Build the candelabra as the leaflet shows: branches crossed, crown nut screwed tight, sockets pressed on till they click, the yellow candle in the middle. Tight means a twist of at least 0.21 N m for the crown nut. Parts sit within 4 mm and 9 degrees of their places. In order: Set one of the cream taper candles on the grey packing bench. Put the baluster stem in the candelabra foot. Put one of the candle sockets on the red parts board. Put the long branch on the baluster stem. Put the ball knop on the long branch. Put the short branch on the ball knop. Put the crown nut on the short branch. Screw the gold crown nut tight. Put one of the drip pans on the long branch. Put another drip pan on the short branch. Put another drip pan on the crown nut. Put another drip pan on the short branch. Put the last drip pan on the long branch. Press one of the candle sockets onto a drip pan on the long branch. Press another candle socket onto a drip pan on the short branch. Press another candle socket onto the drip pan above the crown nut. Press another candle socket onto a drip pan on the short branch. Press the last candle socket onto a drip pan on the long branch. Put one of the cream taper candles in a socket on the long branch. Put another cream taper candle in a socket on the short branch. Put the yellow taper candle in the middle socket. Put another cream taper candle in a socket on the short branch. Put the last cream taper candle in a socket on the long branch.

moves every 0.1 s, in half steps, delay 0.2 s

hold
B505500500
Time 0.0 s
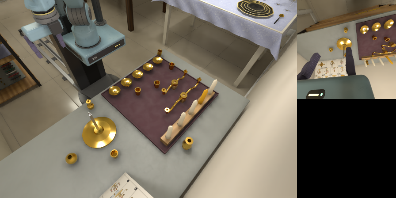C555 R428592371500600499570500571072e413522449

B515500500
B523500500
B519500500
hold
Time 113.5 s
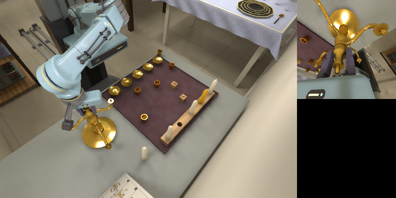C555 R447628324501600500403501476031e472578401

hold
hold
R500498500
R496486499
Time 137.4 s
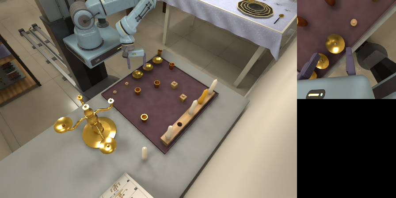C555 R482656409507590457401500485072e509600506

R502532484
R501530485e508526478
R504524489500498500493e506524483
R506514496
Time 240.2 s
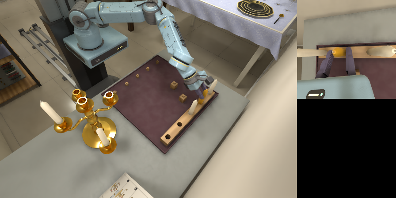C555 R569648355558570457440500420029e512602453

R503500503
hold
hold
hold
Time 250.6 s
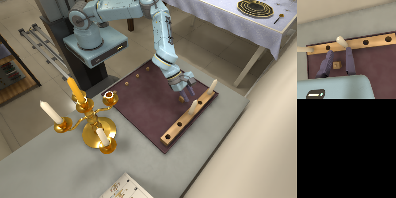C555 R549641345553570452433500426033e510595449

R520526482
R516520487500500500489
R510510495
R507504503498500499469
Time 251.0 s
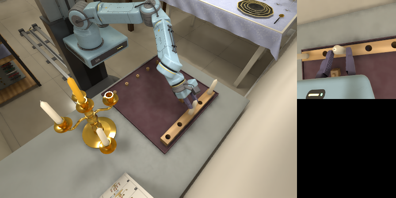C555 R554647341553570452433500426033e510601445

hold
R503500503500500500500
hold
hold
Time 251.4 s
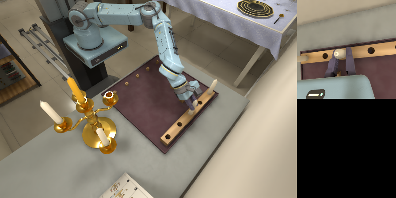C555 R555648341553569451432500426017e510601445

hold
R500486500
R500470500
R498450499
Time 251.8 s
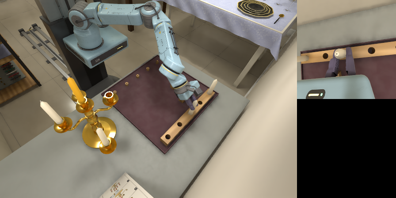C555 R555648342553570451432500426017e510601445

R496438499
R479436499500502500500
R456442498500504500500e493464512
R432448500500508500500e492458516
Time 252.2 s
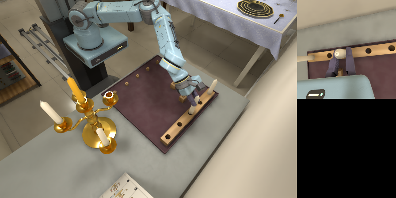C555 R554637341553569451432500426017e508593446

R417452499500508500500e488452515
R411452498500508500500e487452512
R412454496500510500500e484454509
R409452498502510501500e481454506
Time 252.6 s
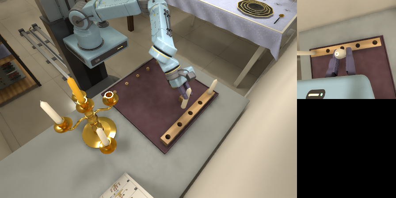C555 R538625341551569449429500430017e506583449

R407452497502510501500
R409454498500510500500
R409452498499510502500
R411452498499508502500
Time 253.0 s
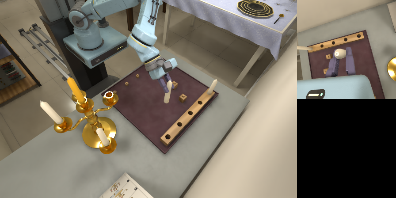C555 R518615341547569445424500435017e501572450

R410452496500510500500
R409452498500510500500e473462492
R411454498500508500500e474466490
R415456498502508501500
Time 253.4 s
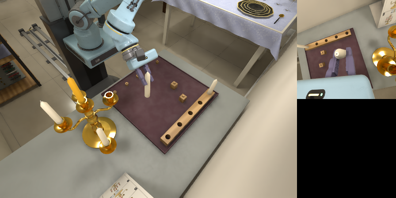C555 R498604341543569442419500441017e495563449

R422460496502508501500
R441468497500506500500
R462480498500504500500
R483490500
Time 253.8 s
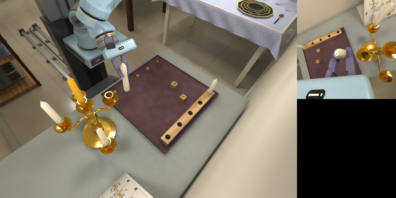C555 R480595340539570440416500446017e489556447

R496498500500502500500
R500500500
hold
hold
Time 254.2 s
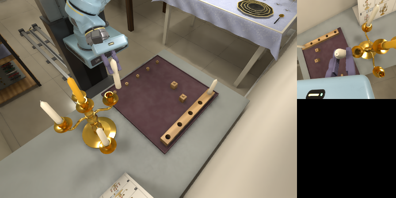C555 R477593340538570439415500447017e488555447

hold
hold
R483502489
R465504478
R459506474
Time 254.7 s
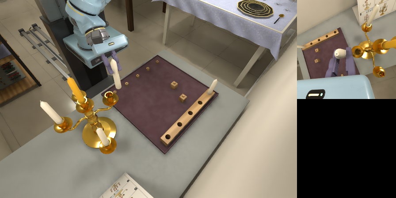C555 R475593340538570439415500447017e488555446

R464508478e487504465
R478512485498500499500
R492518493
R500520500
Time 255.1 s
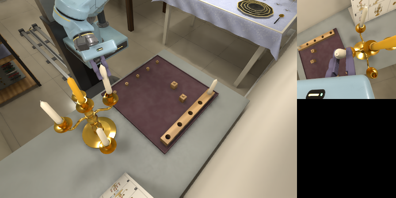C555 R468595335538569439415500447017e485555439

R500520500
R500520500
R500520500
R500518500
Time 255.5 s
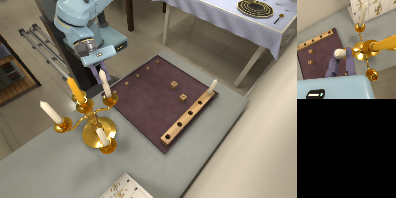C555 R468600335538569439415500447017e486557438

R498516499
R498512499
hold
hold
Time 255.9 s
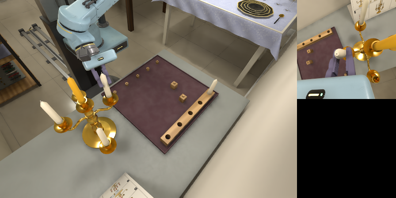C555 R468603335539569439415501447017e486558437

R501506498501500503515
R501506498501500503513
hold
hold
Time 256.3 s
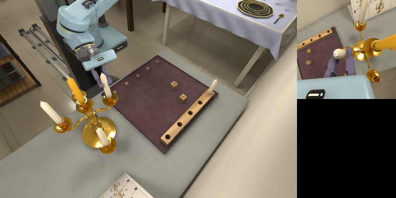C555 R468603334538569439415500447028e486558437

R497496501
R491488507
R483478517
R485470533
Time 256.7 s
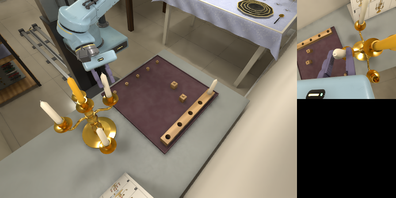C555 R467602335538569439415500447030e486557438

R494468545500500500503
R508482541500498500500e507488539
R520500531500496500500e514500531
R529512524500496500500e515506527
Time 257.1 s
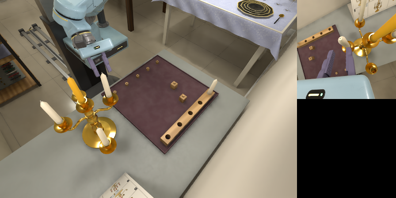C555 R465597343539569439415500447033e485553445

R536516524500496500500e517508528
R550522532500496500500e524514537
R568532541500494500500e531522548
R581536546500492500500e535528554
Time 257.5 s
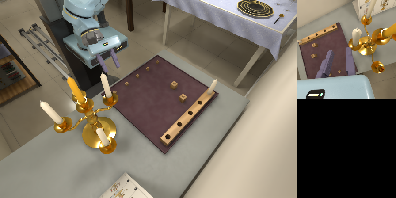C555 R474600349541569440417500444033e490555452

R584538543500494500500
R588538540500494500500
R591538537500494500500
R591536532500492500500e527538542
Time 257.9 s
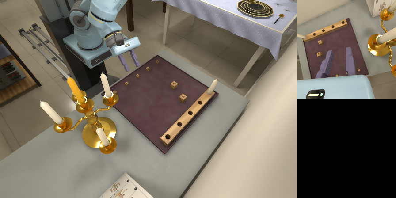C555 R493608359543569442420500440033e497561464

R593538531500492500500e526540538
R594538527500492500500e524538533
R595536525500492500500e522538527
R595536521500492500500e519540522
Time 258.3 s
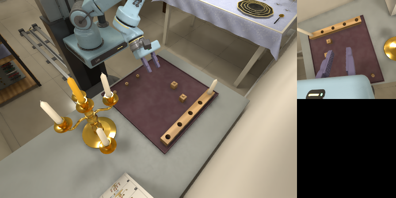C555 R513617365547569445424500435033e503569473

R595536519500492500500e520542516
R596534517500492500500e519542512
R596534517500492500500
R594536516501494498500
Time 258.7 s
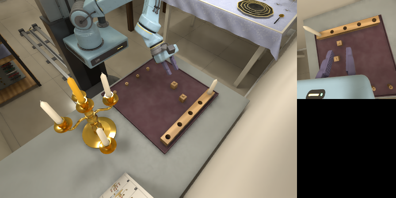C555 R535624369549570448428500431033e507579477

R595534515501494498500
R597536515500492500500
R594536516498492499500e515548493
R591532515498494499500e515548489
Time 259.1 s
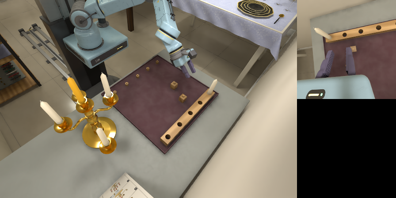C555 R556632373552570451431500427033e511587477

R582530514500494500500e512542485
R560522510500494500500
R540516507
R518504503
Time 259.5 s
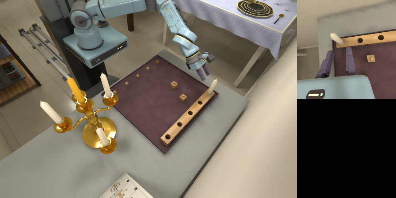C555 R574639376554570453435500424033e513596474

hold
hold
hold
hold
hold
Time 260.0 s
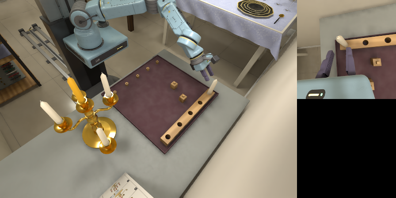C555 R576640376554570453435500424033e513597474

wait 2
R510512491
R522524483
R526532478
R524528481
R519526484
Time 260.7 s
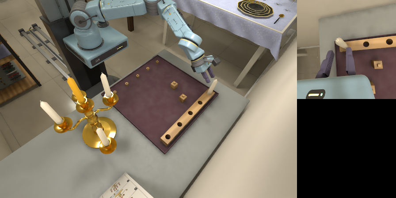C555 R579643373554570453435500424033e514601469

R516522487500500500490
R513512494
R509502504501500498467
hold
